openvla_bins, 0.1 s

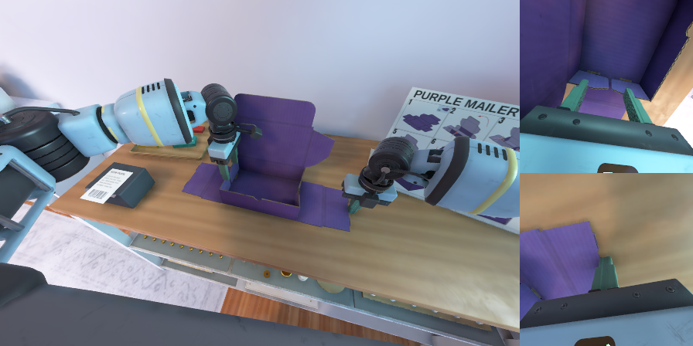R 279 107 522, 0 67 74, 97 19 -17, 0. L -93 -17 544, 0 65 76, -25 73 -63, 64. Base. Head 8 48. Camera 472, 0 -67 -74

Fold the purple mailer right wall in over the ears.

128 125 125 128 128 128 0 128 128 128 128 128 128 151 128 128 128 128 128
